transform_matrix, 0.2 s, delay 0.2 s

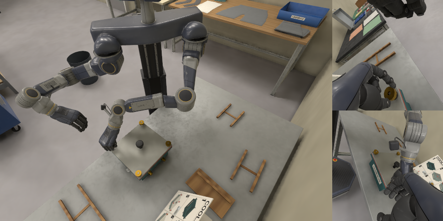R 266 -435 242, 0 -1 -100, 26 97 -1, 40, tips 15 19 124, 21 74 126, 4 74 125, -13 75 122, -28 76 109. L 358 -310 132, 0 0 -100, -63 77 0, 4, tips 1 -33 124, 28 -58 126, 7 -44 69, -10 -41 62, -22 -41 56. Base. Camera 855 -88 916, -64 10 -76, 22 97 -5
right matrix: -0.965 0.262 -0.001 0.266 0.262 0.965 -0.006 -0.435 -0.001 -0.006 -1.000 0.242; gripper: 0.040; thumb: 0.015 0.019 0.124; index: 0.021 0.074 0.126; middle: 0.004 0.074 0.125; ring: -0.013 0.075 0.122; little: -0.028 0.076 0.109
left matrix: -0.773 -0.634 0.000 0.358 -0.634 0.773 -0.002 -0.310 0.001 -0.002 -1.000 0.132; gripper: 0.004; thumb: 0.001 -0.033 0.124; index: 0.028 -0.058 0.126; middle: 0.007 -0.044 0.069; ring: -0.010 -0.041 0.062; little: -0.022 -0.041 0.056
base: 0.000 0.000 0.000

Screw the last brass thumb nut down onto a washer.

right matrix: -0.965 0.262 -0.001 0.267 0.262 0.965 -0.006 -0.435 -0.001 -0.006 -1.000 0.242; middle: 0.004 0.073 0.125; little: -0.028 0.077 0.109
left matrix: -0.774 -0.634 0.000 0.358 -0.634 0.774 -0.002 -0.310 0.001 -0.002 -1.000 0.131; gripper: 0.011; thumb: -0.001 -0.027 0.124; index: 0.030 -0.065 0.126; middle: 0.007 -0.044 0.070; ring: -0.010 -0.041 0.061; little: -0.021 -0.041 0.057
